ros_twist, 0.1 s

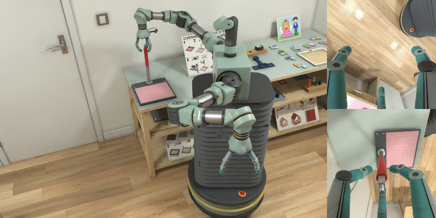R 545 -431 291, -1 0 -100, 21 98 0, 47, tips 0 -33 146, 28 13 146, -25 18 146. L 49 607 253, 0 0 -100, 0 -100 0, 142, tips 0 82 147, 71 -41 147, -71 -41 147. Base. Camera 239 1524 1216, 9 -80 -59, -100 -6 -7

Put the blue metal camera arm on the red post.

right_twist: {linear: {x: 0.000, y: 0.000, z: 0.087}, angular: {x: 0.00, y: 0.00, z: 0.00}}
right_gripper: {position: 0.073}
right_thumb: {thumb_x: 0.000, thumb_y: 0.000, thumb_z: 0.000}
right_index: {index_x: 0.000, index_y: 0.000, index_z: 0.000}
right_middle: {middle_x: 0.000, middle_y: 0.000, middle_z: 0.000}
left_twist: {linear: {x: 0.000, y: 0.000, z: 0.000}, angular: {x: 0.00, y: 0.00, z: 0.00}}
left_gripper: {position: 0.142}
left_thumb: {thumb_x: 0.000, thumb_y: 0.000, thumb_z: 0.000}
left_index: {index_x: 0.000, index_y: 0.000, index_z: 0.000}
left_middle: {middle_x: 0.000, middle_y: 0.000, middle_z: 0.000}
cmd_vel: {linear: {x: 0.000, y: 0.000}, angular: {z: 0.00}}
